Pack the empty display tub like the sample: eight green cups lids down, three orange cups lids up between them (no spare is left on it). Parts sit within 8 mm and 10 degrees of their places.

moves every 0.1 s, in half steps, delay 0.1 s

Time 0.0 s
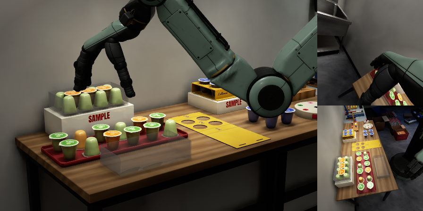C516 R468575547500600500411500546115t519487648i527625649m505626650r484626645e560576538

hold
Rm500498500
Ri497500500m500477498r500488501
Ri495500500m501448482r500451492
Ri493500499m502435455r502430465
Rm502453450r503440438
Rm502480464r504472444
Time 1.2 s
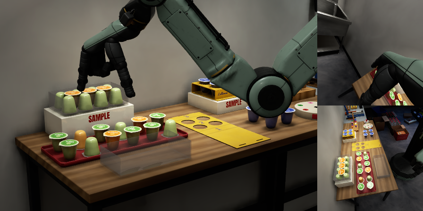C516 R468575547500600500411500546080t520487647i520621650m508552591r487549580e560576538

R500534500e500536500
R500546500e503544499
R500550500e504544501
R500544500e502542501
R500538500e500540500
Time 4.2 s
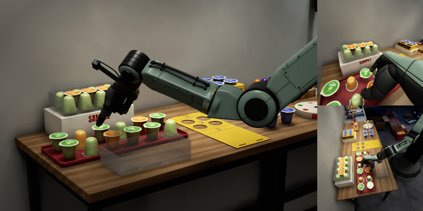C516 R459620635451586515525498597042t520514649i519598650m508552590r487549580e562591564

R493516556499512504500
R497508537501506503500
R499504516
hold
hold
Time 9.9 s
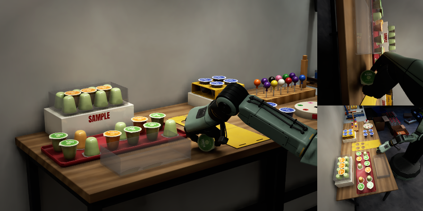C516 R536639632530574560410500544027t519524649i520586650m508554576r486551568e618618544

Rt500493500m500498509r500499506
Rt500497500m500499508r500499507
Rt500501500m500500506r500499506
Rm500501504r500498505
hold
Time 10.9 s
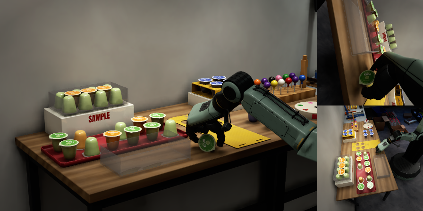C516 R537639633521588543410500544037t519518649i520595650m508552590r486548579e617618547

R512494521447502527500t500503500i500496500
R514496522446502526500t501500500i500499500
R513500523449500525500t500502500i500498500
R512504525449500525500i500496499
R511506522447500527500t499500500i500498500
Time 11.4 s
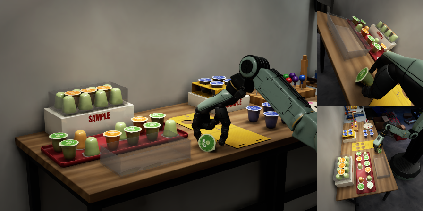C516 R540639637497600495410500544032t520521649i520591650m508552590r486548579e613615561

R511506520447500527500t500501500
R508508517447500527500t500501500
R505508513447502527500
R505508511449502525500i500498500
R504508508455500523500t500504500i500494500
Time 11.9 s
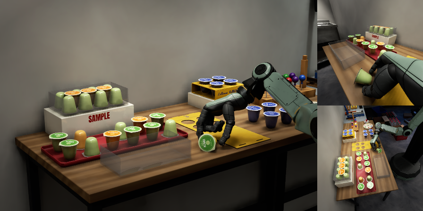C516 R541640639473581447411500545030t519522649i520590650m508552590r486548579e613610578

R503508507462500520500t500505500
R502506504471502514500t500505500i500494500
R502502501482502509500t500504500i500493500
R500500500492500504500t500504500i501493500
Rt500504500i501493500
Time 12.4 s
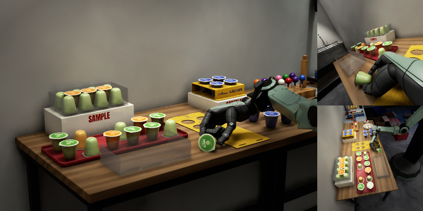C516 R541640640463557427411500545020t520528649i520581651m508552590r486548579e614605587

Rt500501500i500497500
Rt500504499i500494498m500500499
Rt501509498i501491497m500500496r500500497
R501492498t501511498i502489497
R501480498503500499500i501491498m500500496r500500496
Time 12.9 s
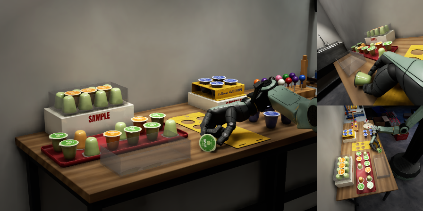C516 R541640640463558427411500545017t519529649i521577650m508553587r486548578e614605588

R498464499513498495500t501512498i501490498m500500496r500500496
R495448497527496489500m500500496
R488444492538496487500m500500496r500501497
R479450485546494486500m500500496r500501497
R469458481551494482500
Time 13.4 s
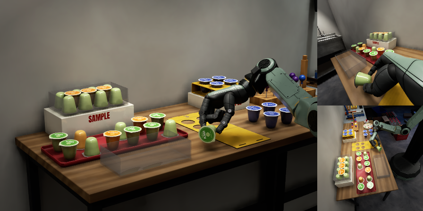C516 R540629639470576443410497543016t519530649i520578650m508553581r486549572e613607584

R461462478554494481500m500500497r500501497
R457468475553494483500m500500497r500501497
R455472474553492483500
R453478473556492483500m500501498r500502498
R453480473556494483500
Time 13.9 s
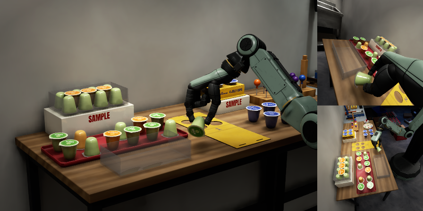C516 R529621635488599489406492534016t519530649i520578650m508553577r486550568e607610574

R453484473554494481500
R453484473554494481500
R453486473556494483500
R453488473556494483500
R453490473556494483500
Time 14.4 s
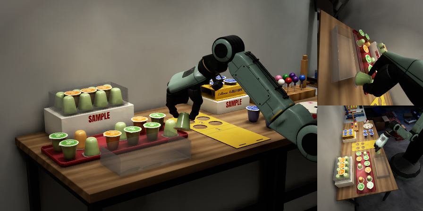C516 R517616629504591541403494525017t519530649i520578650m508554576r486552567e601613561

R452494474554494481500
R453500477551494482500
R454506478546494486500
R468516483534496489500
R487526491519498494500
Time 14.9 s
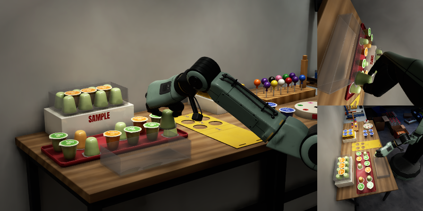C516 R504615624514561578402499518017t519530649i520578650m508554576r486552567e599614550

R498524499508498498500
hold
hold
hold
R500502500
R499512497500496500500
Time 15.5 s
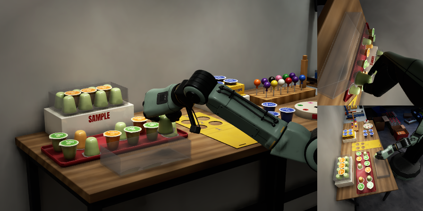C516 R503618624514556582401500517017t519530649i520578650m508554576r486552567e601615548

R499524494498490499500
R501538496498490499500
R501546498500492500500
R502546501
R502538504t501508498i501492498
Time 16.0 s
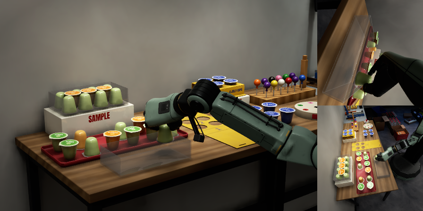C516 R503626623509556582401501510017t519530649i520578650m508554576r486552567e605616547

R501528506t500503499i500497499
R501518503t500499500i500501500
R502510501
R500504500t500499500i500501500
R500502500t500499500i500501500
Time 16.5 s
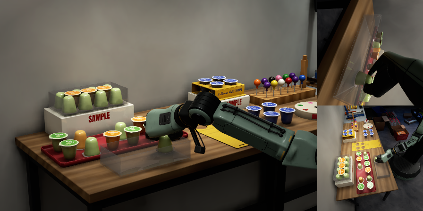C516 R503633624508556582400501510019t520528649i520579651m508554576r486552567e607616546

Rt500497500i500503500
Rt500496500i499506500m500499504r500499503
Rt500497500m500499507r500499506
Rt500499500m500500507r500499506
R500496500t500502500m500500507r500499507
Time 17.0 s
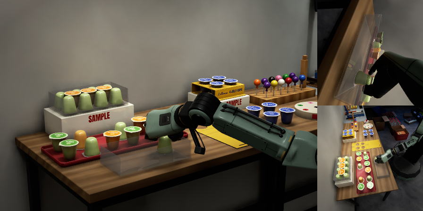C516 R503634624508556582400501510025t519525649i520585651m508553580r486551570e607617546

R501490496i500500499m499500506r500499506
R499480497497500501500t500502500m500499505r500498505
R501466503492502502500m500500503
R504460529482504502500t500498500i500503500m500500502
R508468569469508506500t500497500r500500501
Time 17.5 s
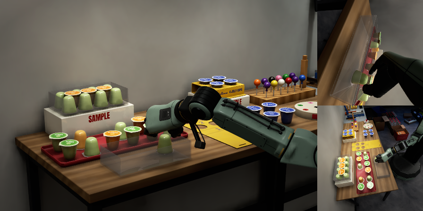C516 R503629624509558581401500510023t520527649i520586650m508552588r486549579e606616547

R512480596461510507500
R512486606458510508500
R513486601461508507500
R514488590467508506500
R512490571475506505500
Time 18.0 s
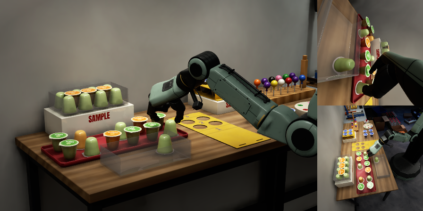C516 R506624647510583555402500518028t519524649i520588650m508552589r486548580e593609565

R508494549486504503500
R502498528
R500500510500500500500
hold
hold
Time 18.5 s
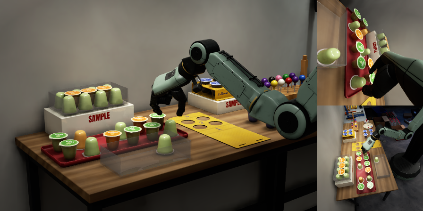C516 R508623659510589544402500521028t519524649i520588650m508552589r486548580e590604576

hold
R503514507
R504528512
R505536518
R504536519t500503500i500499500
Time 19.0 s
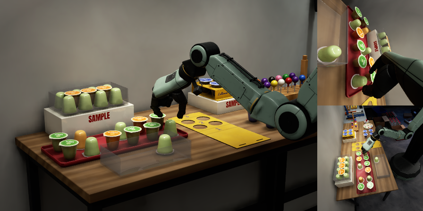C516 R509627660510589544402500521028t519524649i520588650m508552589r486549580e590604576

R503530514t500506500i500496500
R502520508t500506500
R501512506t500505500i500496500
R502506504t500504500i500496500
Rt500504500i500496500
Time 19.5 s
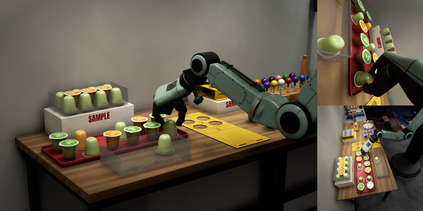C516 R509634664510589544402500521020t520530649i520585650m508552589r486548580e591604576

R500500500t500504500i500495500
Rt500501500i500498500
Rt501505499i501495499m500500498r500500498
R500498500m500500496r500500496
R500490500t501508498i501493498
R500476500t500508498m500500496r500500496
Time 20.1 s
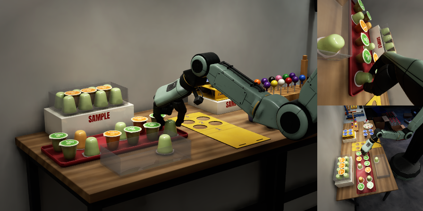C516 R509634664510589544402500521016t520532649i520582650m508552587r486549578e591604576

R500450500500494500500m500500496r500500497
R500430493500486500500i501493499m500500496r500500497
R496432463500476500500i501492499m500500496r500501497
R490446430500468500500t501509498i501491498m500500496r500501497
R487466409498464499500i501490498m500500496r500501497
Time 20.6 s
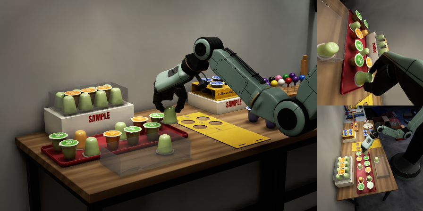C516 R509620661505589545401500511015t519533649i520582650m508552581r486549573e590603578

R484486399498462499500t501511498i501489498r500501497
R484500397498462499500i501490498m500501498r500501497
R485506398498462499500m500501498r500501498
R484508397498462499500
R485508398497464501500
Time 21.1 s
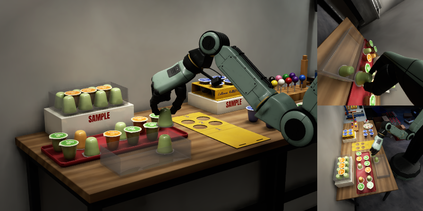C516 R504616634489589545403500475015t519534649i520581650m508553577r486551568e593607570

R486508408497470501500
R487508420498476499500
R489506442498486499500
R494502462
R498502482
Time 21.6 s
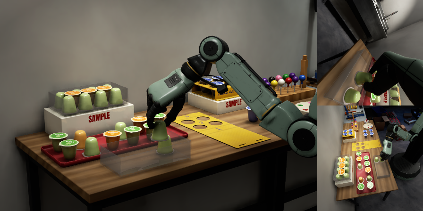C516 R500618611478589540412500452015t519534649i520581650m508554576r486551568e595610563

hold
hold
R501512503497498501500
R501524503494498501500
R502540501494500501500
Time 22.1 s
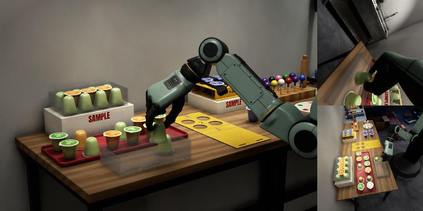C516 R500619608478589539412500452015t519534649i520581650m508554576r486551568e596611562

R502548501
R501546498499500502500
R502540497t501508498i501492498r500501500
R502530497t500503499i500497499r500501500
R502518497t500499500i500501500r500499500
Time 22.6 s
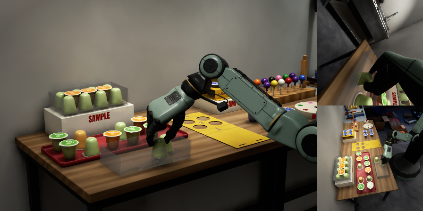C516 R500631608477590537413498452015t520534649i520581650m508554576r486551568e600613559

R502510497r500499500
Rt500499500i500501500
R500502500t500499500i500501500
Rt500497500i499503500
Rt500496500i499504500
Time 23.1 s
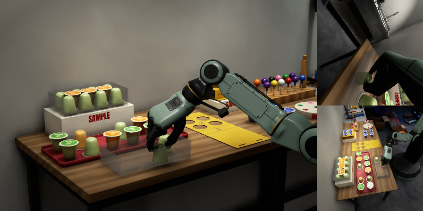C516 R501634608477590537413497452018t519532649i520583650m508554576r486551568e602614558

Rt500496500i500502500m500499503r500499502
R500498500m500499507r500499506
R500492500i500499500m500499510r500499506
R501482498500502500500i500499500m500499508r500499507
R503464499492508502500m500500503r500499506
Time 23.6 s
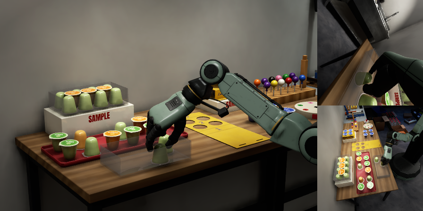C516 R501633608477590537413497452023t519527649i520586650m508552582r486549573e602613558

R505450506481516506500t500498500i500501500m500500503r500499505
R506458526470526508500t500495500i500504500
R507474543463532511500t500494500i500505500m500500503
R505486552460536512500m500501502
R504494554459536513500
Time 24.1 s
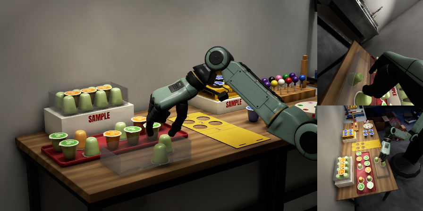C516 R502623612477595521406483471028t519523649i520589650m508552588r486548579e600612563

R504496554459536513500
R506498555460536512500
R506502555462536513500
R507506553462536513500
R505504552462536513500
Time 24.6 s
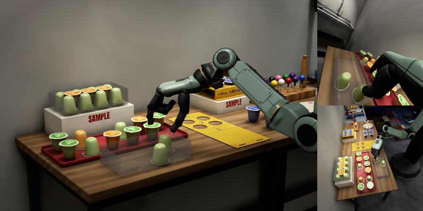C516 R503623626468594492406469515031t519521649i520591650m508553589r486548579e602610570

R505504552462538513500
R505504552460538512500
R508506552460536512500
R506506551462536513500
R506506551462536513500
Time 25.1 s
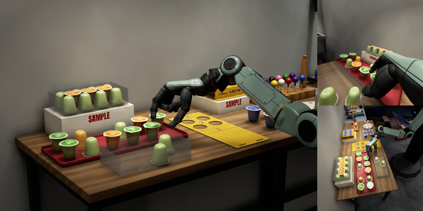C516 R504623640451582472423473557031t519521649i520591650m508553589r486548579e604609574

R506508548462536513500
R506512548462536513500
R507516546466532511500
R506522541472528510500
R503528524481520506500
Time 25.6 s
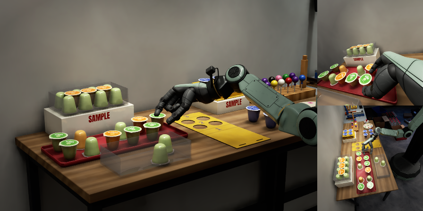C516 R505625654431563464449493586031t519521649i520591650m508553589r486548579e605609577

R500530507492510502500
R500518500
hold
hold
R489508495500500500500
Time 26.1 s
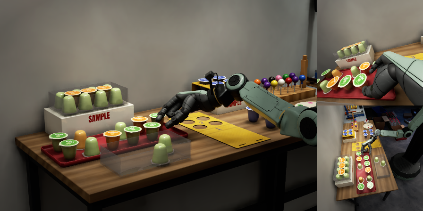C516 R505631657426557465458500591032t519521649i520591650m508553589r486548579e606609576

R476518489
R469524486
R469524486t501504500i500498500
R475520487t501507500i500495500
R484512491t500506500i500495500
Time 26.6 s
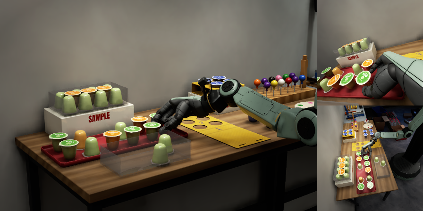C516 R499635654426557465457500590031t519522649i520591650m508553589r486548579e603609576

R490508493t500505500i500495500
R495504497t499504500i500494500
Rt500504500
Rt500502499i500497499
Rt501506498i501494498m500500497r500501498
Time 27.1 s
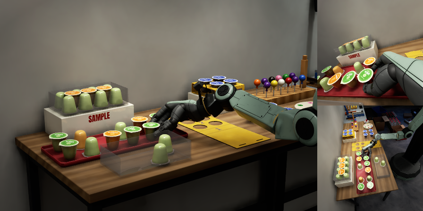C516 R496637653426557465458500591021t519529649i520585650m508553589r486548579e602608575

Rt501509498i502491498m500499496r500500496
R500498500i501491498
R500490500m500500496r500500497
R500476500501498498500t501509498m500500496r500500497
R501454498510496490500m500500496r500500497
R506438495518492481500i501491498m500500496r500501497
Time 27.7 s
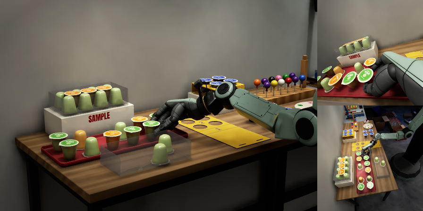C516 R496635653426558465457500590019t520529648i520584650m508552583r486549574e602608576

R523446484525488471500m500500496r500501497
R539464476529484462500m500500496r500501497
R546480469531482458500
R549488468533482459500m500501498r500501497
R549496468533482459500
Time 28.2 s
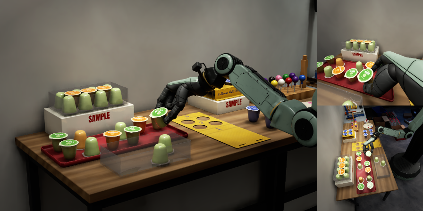C516 R505624648451584476446493584019t520530648i520583649m508552577r486550570e601609574

R548502465531482458500
R548506465531482458500m500501499r500501499
R548506465531482458500
R547512467531482458500
R544520467531482458500
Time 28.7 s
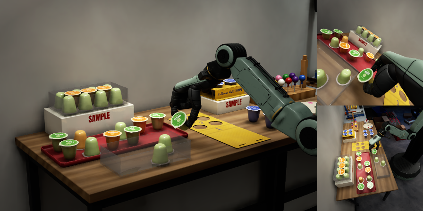C516 R520625640489599500431492571020t520530648i520583649m508554576r486551567e602612566

R534536472530484460500
R524546480527486465500
R511542488519490476500
R503534495509494487500
R500526500
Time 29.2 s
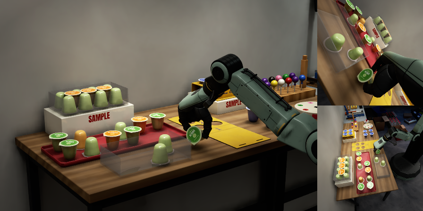C516 R530634635519595527420499560020t520530648i520583649m508554576r486551567e606615556

R500520500
R498512499
R498508499t500507499i501493499
R500504500502500501500t500502500i500498500
Rt500499500i500501500
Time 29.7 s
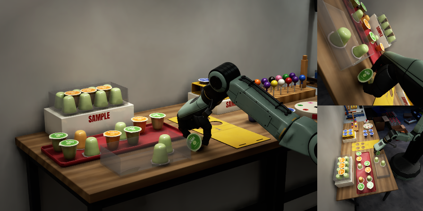C516 R530639635521594528420500559020t520529648i520583649m508554576r486551567e607615555

R500504500
Rt500499500i500501500
Ri500501500
Rt501497500i500503500
Rt501496500i500504500
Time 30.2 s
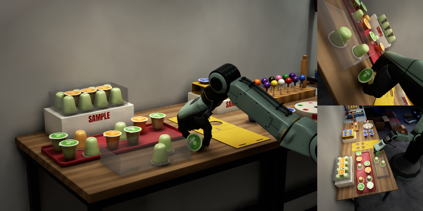C516 R530639635521594528420500559023t519527649i520586650m508554576r486551567e607616555

Ri500503500m500500501r500500501
Rt500497500m500499506r500498505
Rm500499507r500499506
R500500500497500501500i500501500m500500507r500499506
R502498501490500508500m499500507r500499507
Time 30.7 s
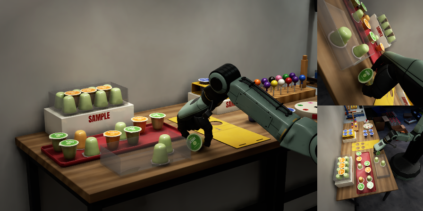C516 R530639635520594528420500559029t520523648i520589650m508553581r486550571e607616555

R504498505481500514500m499500506
R508498510468498522500m500499505r500499505
R510500514461498529500m500500502
R512500518458500529500m500500501
R513502516458500529500
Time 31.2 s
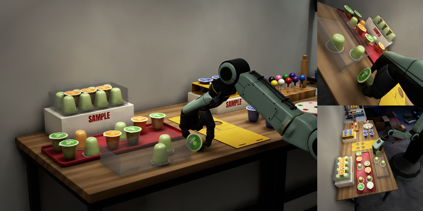C516 R530639636505600506419500559030t520522648i520590650m508552589r486548579e608615560

R512502518458498529500m500500501
R513504516457498531500
R510504517458500532500
R510506514458500529500
R508506510458498529500
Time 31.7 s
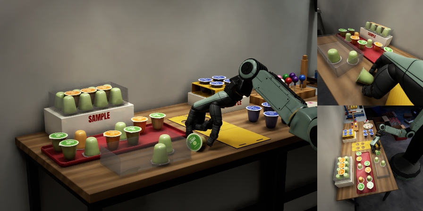C516 R532640639477591466418500557030t520522649i520590650m508552590r486548580e611612571

R506506509460498530500t500501500i500499500
R504506508463500526500t500505500i500496500
R504504505468500522500
R502504501477500516500i500496500
R502502501486502510500t500503500i500496500
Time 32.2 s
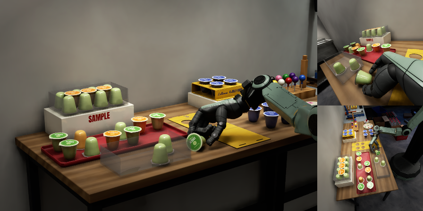C516 R533640640457564436417500556025t520526649i520588650m508552590r486548580e613608581

R500502500494502505500t499503500i500496500
Rt499503500i500496500
R500500500t499504500i500496500
Rt500504500i500496500
Rt500499500i499500500
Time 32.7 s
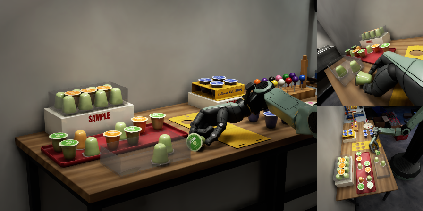C516 R533640640453557433418500557018t519530649i520583650m508552590r486548580e613608582

Rt500503499i500497499m500500499r500500499
R500498500t501507498i501493498m500500497r500500497
R500490500500498500500t501510498i501490498m500500496r500500496
R498476499504498498500m500500496
R498452499518494495500m500500496r500500497
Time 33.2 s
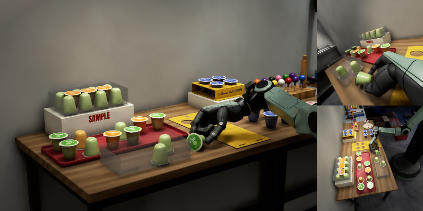C516 R533639640454558433417500556016t519532648i520581650m508552586r486549577e613608583

R498432496533490494500t501509498i501491498m500500496r500500497
R491428492546488490500m500500496r500500497
R482436483551484486500m500500496r500501497
R471446478552484487500m500500496r500501497
R460456473552484487500
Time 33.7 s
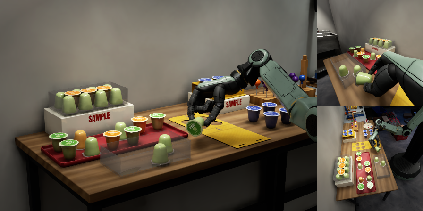C516 R531623639467584456411488544016t519532648i520581650m508552580r486549572e611609580

R454466468552484487500m500501497r500501497
R449474465552484487500
R447480464552484487500
R448486462554484489500m500501499r500501498
R448490462554484489500
